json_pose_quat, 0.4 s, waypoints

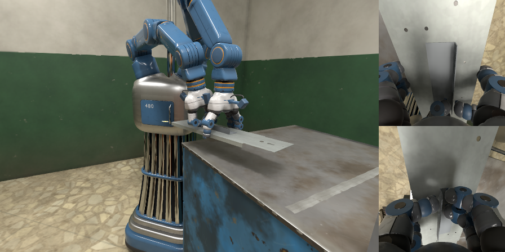R 437 311 90, -15 20 -97, -81 53 24, 5, tips 0 -15 107, 15 13 109, -15 14 110. L 460 373 81, 0 -1 -100, 84 -55 0, 103, tips 0 63 116, 15 -63 117, -15 -63 117. Camera 1088 472 257, -92 -30 -26, -32 95 1
{"right": {"position": [0.437, 0.311, 0.090], "rotation": [0.020, 0.467, -0.875, -0.127], "gripper": 0.005, "thumb": [0.000, -0.015, 0.107], "index": [0.015, 0.013, 0.109], "middle": [-0.015, 0.014, 0.110]}, "left": {"position": [0.460, 0.373, 0.081], "rotation": [0.003, 0.880, 0.476, -0.001], "gripper": 0.103, "thumb": [0.000, 0.063, 0.116], "index": [0.015, -0.063, 0.117], "middle": [-0.015, -0.063, 0.117]}}

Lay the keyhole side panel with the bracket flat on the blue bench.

{"right": {"position": [0.437, 0.310, 0.091], "gripper": 0.013, "thumb": [0.000, -0.018, 0.107], "index": [0.015, 0.017, 0.108], "middle": [-0.015, 0.018, 0.109]}, "left": {"position": [0.460, 0.373, 0.082], "gripper": 0.088, "thumb": [0.000, 0.042, 0.118], "index": [0.015, -0.045, 0.119], "middle": [-0.015, -0.045, 0.119]}}
